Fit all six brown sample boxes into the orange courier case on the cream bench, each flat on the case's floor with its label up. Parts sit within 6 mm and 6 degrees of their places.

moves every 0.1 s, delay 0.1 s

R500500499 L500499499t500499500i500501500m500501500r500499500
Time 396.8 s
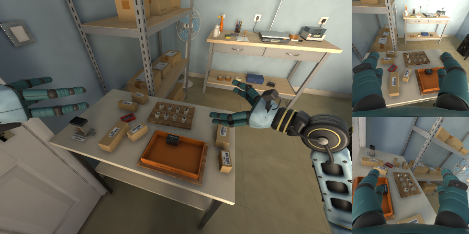C543 R539563335430517570559458569112t519434631i519566631m481566631r481434631e600607247 L431545321544529585589496455112t519566631i519434631m481434631r481566631e383589234

R505500499 L502504504499501500500t500488500i500512500m500512500r500488500
R512501498499500499500 L504511513497502500500
R527504497499500498500 L508523528494504500500t500489500i500511500m500511500r500489500
R543507496498499497500 L512535543491506500500t500491500i500510500m500510500r500490500
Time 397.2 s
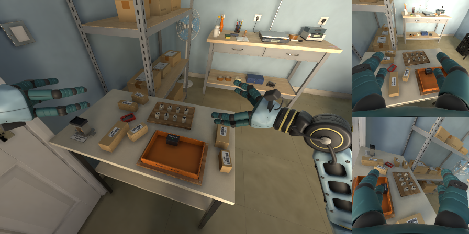C543 R541563335430518570559458569112t519434631i519566631m481566631r481434631e601607247 L431547323545531584589495454095t519555631i519444631m481444631r481556631e382588234

R558510496497499496500 L514547554489507503500t500492501i500511502m500511502r500489502
R568512496496499495500e507495486 L512556558490506506500t500496500i500504500m500504500r500496500e489469526
R574512496495499494500e508494491 L507562556492503513500t500497500i500505500m500505500r500495500e498483533
R575512495495499494500 L503567550495500520500t500487500i500520499m500520499r500480499e509502537
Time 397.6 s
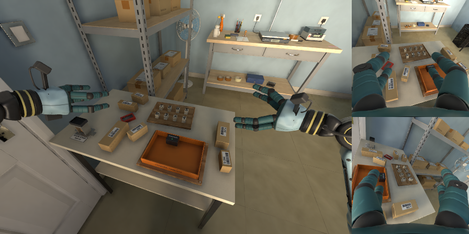C543 R560567334431523568556458571112t519434631i519566631m481566631r481434631e603606241 L436563341550542576585492448079t519548632i519453632m481453632r481547632e378579239

R572512495495498495500 L505571540496498528500t500501499i500499499m500499499r500501499
R566511495496498495500 L510576529495497535500t500503499i500496499m500496499r500504499
R553508495497499496500 L521576515492497538500
R538506496498500497500 L532573503486498537500
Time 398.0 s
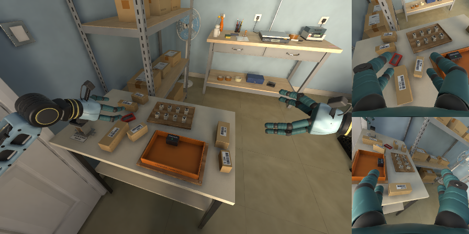C543 R584571333431531565552459575112t519434631i519566631m481566631r481434631e606603239 L437587354533560573585516449074t519546631i519456632m481456632r481544632e382581251

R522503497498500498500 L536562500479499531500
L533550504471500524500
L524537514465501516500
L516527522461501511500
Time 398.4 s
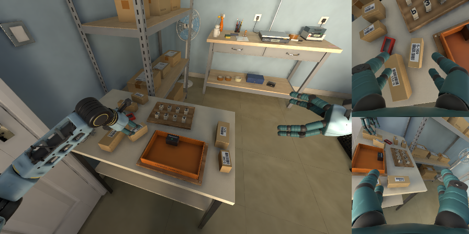C543 R591572332431533564551459576112t519434631i519566631m481566631r481434631e608601240 L447609356508583555577530443078t519547631i519453631m481453631r481547631e394587267

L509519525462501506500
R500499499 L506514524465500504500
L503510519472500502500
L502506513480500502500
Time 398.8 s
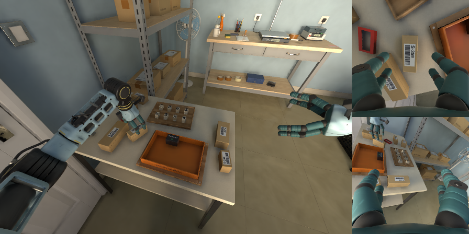C543 R591572332431534564551459576112t519434631i519566631m481566631r481434631e608600239 L450617363501599514574509434078t519547631i519453631m481453631r481547631e414581287

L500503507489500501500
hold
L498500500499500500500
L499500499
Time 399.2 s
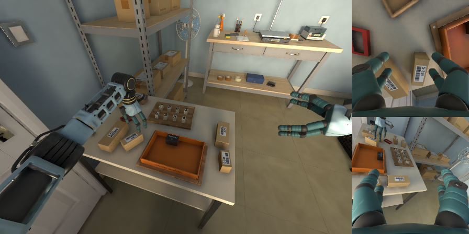C543 R591572332431533564551459576112t519434631i519566631m481566631r481434631e608600239 L450618366500600500574500433078t519547631i519453631m481453631r481547631e425573294

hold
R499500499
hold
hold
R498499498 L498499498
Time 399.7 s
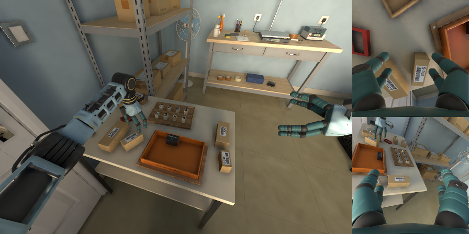C543 R591572332431533564551459576112t519434631i519566631m481566631r481434631e608600239 L451618366500600500574500433078t519547631i519453631m481453631r481547631e426573294

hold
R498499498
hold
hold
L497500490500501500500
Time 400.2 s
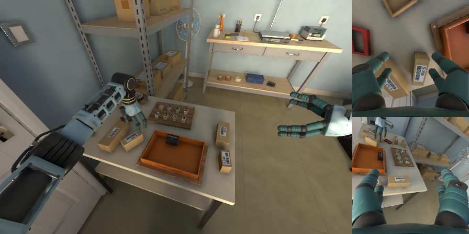C543 R591572332431533564551459576112t519434631i519566631m481566631r481434631e608601239 L450618366500600500574500433078t519547631i519453631m481453631r481547631e425573294

L494500480500502500500
L490501468500504500500
R498498498 L488501461500505499500
L489501464500505500500
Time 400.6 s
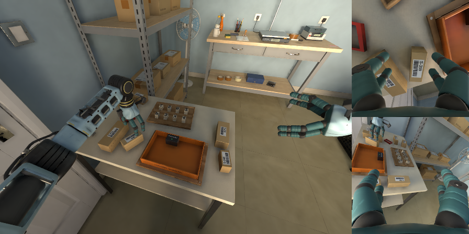C543 R591572332431533564551459576112t519434631i519566631m481566631r481434631e608600239 L449618359500600501572501431078t519547631i519453631m481453631r481547631e420577291

L492500473
L496500485499502500500
L498500493
hold
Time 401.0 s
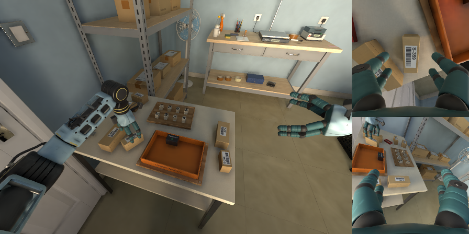C543 R591572332431533564551459576112t519434631i519566631m481566631r481434631e608600239 L447618351500600501570501428078t519547631i519453631m481453631r481547631e412582285

hold
hold
L499509499t500493500i500506500m500506500r500494500
L500519499t500487500i500512500m500512500r500488500e500503498
L500525499t500487500i500512500m500512500r500488500
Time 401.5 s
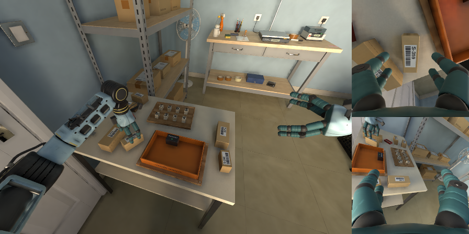C543 R591572332431533564551459576112t519434631i519566631m481566631r481434631e608600239 L447619351500600500569500428077t519546631i519453631m481453631r481547631e412582285

L499523500500500499500t500488500i500512500m500512500r500488500
L499515499t500488500i500512500m500512500r500488500
Lt500488500i500512500m500512500r500488500
Lt500499500i500505500m500505500r500495500
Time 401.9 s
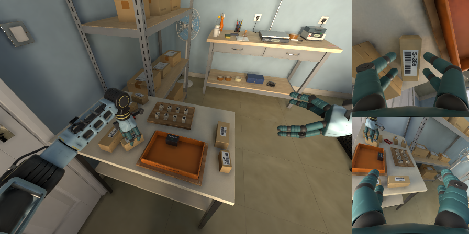C543 R591572332431533564551459576112t519434631i519566631m481566631r481434631e608601239 L447627351500600500569500428047t519530631i519467631m481467631r481533631e412584284

Lt500495499i500508498m500508498r500492498
Lt500490497i500516495m500516495r500484495
Lt500483494i500525491m500525491r500476491
Lt500484495
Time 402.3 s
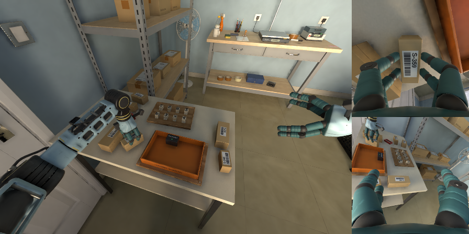C543 R591572332431533564551459576112t519434631i519566631m481566631r481434631e608601239 L447627351500600500569500428035t519525631i519474631m481474631r481525631e412585284

hold
Lt500486496
hold
L499495499
L499487499
L500471499
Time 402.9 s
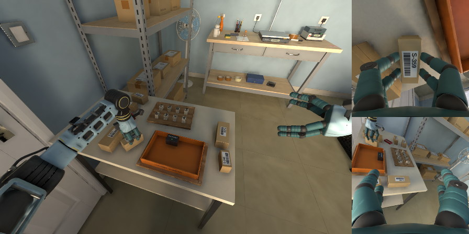C543 R591572332431533564551459576112t519434631i519566631m481566631r481434631e608601239 L447627351500600500569500428033t519524630i519475630m481475630r481524630e412585284

L502453498e498479510
L517447495500497500500e500470515
L540456490500492500500e506466518
L563472485500488500500e516468520
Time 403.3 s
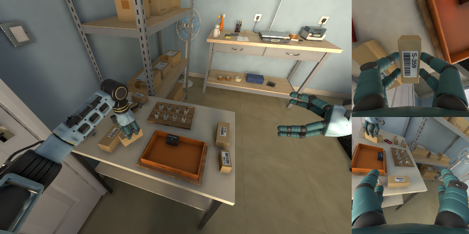C543 R591572332431533564551459576112t519434631i519566631m481566631r481434631e608601239 L448615351501600500570500428033t519524630i519475630m481475630r481524630e411579286

L577487482499486500500e527472521
L583495480499485499500e539483520
L584498480499484499500e548492517
L584499479500484499500e556498514
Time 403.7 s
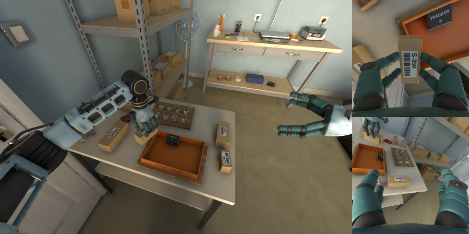C543 R591572332431533564551459576112t519434631i519566631m481566631r481434631e608600239 L471608346500600500579500439033t519524630i519475630m481475630r481524630e418570293

L584499479500484499500e560498510
L584499479500484499500
L582499480500484499500
L574503482500486499500
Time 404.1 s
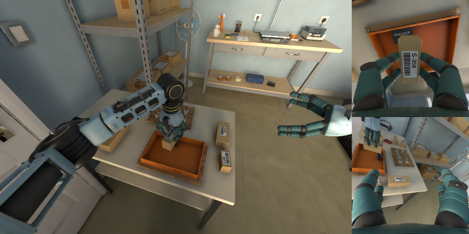C543 R591572332431534564551459576112t519434631i519566631m481566631r481434631e608600239 L499608340500600499589500455033t519524630i519475630m481475630r481524630e437569297

L560511485501489499500
L541517489501492499500
L521519493
L507515497
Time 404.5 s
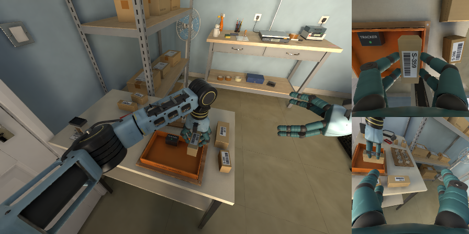C543 R591572332431533564551459576112t519434631i519566631m481566631r481434631e607600239 L521611335500600499595500468033t519524630i519475630m481475630r481524630e456568295

hold
hold
hold
hold
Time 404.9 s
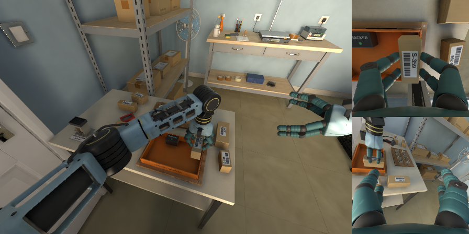C543 R591572332431534564551459576112t519434631i519566631m481566631r481434631e608600239 L523615335501600499595499470033t519524630i519475630m481475630r481524630e458570295

L499502499501501500500
L498505499501502500500
L498510499
L499513499
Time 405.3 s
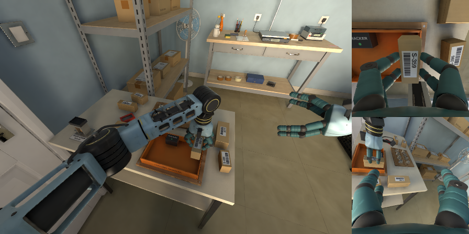C543 R591572332431533564551459576112t519434631i519566631m481566631r481434631e608600239 L523615335501600500595499469033t519524630i519475630m481475630r481524630e457570295

L501515500
L503514500
L504513501
L504513501
